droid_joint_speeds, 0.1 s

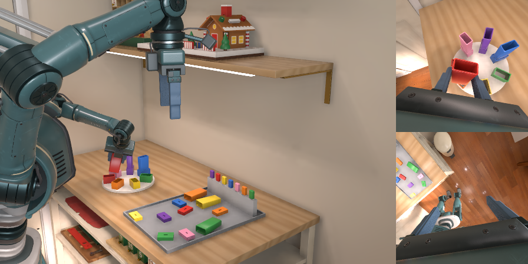R joints -16 144 43 78 -39 110 -153, 388 -283 540, 0 0 -100, 0 -100 0, 110. L joints 86 89 -103 119 -126 104 112, 297 536 139, -16 62 -77, 96 -7 -26, 45. Torso joints 470. Base. Camera 245 -1128 737, 23 93 -28, 97 -24 -1

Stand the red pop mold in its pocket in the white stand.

[0.00, 0.00, 0.00, 0.00, 0.00, 0.00, 0.00, 0.00, -0.40, 0.40, -0.30, 0.15, -1.11, -0.46, 0.90, 0.62, 0.000, 0.000, 0.000, 0.00]
